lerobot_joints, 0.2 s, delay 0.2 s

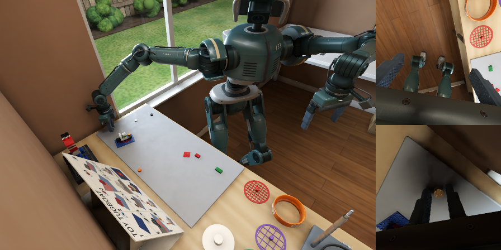R joints 83 123 -130 57 122 -56 24, -69 -749 24, -1 0 -100, -98 19 1, 25. L joints 109 14 -93 80 -72 95 -114, 475 21 311, 0 0 -100, 0 -100 0, 110. Torso joints 369. Base. Camera 851 -540 797, -71 18 -68, 28 96 -4
{"right_j1.pos": 82.7, "right_j2.pos": 122.9, "right_j3.pos": -129.6, "right_j4.pos": 57.0, "right_j5.pos": 122.3, "right_j6.pos": -56.0, "right_j7.pos": 23.6, "right_grip.pos": 23, "left_j1.pos": 109.4, "left_j2.pos": 14.3, "left_j3.pos": -92.6, "left_j4.pos": 80.3, "left_j5.pos": -71.8, "left_j6.pos": 95.3, "left_j7.pos": -113.6, "left_grip.pos": 100, "t1.pos": 369.0, "forward.pos": 0.0, "left.pos": 0.0, "turn_left.pos": 0.0}

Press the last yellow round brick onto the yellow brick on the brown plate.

{"right_j1.pos": 82.7, "right_j2.pos": 122.9, "right_j3.pos": -129.6, "right_j4.pos": 57.1, "right_j5.pos": 122.3, "right_j6.pos": -56.0, "right_j7.pos": 23.7, "right_grip.pos": 0, "left_j1.pos": 109.4, "left_j2.pos": 14.3, "left_j3.pos": -92.6, "left_j4.pos": 80.3, "left_j5.pos": -71.8, "left_j6.pos": 95.3, "left_j7.pos": -113.6, "left_grip.pos": 100, "t1.pos": 369.0, "forward.pos": 0.0, "left.pos": -0.1, "turn_left.pos": 0.0}
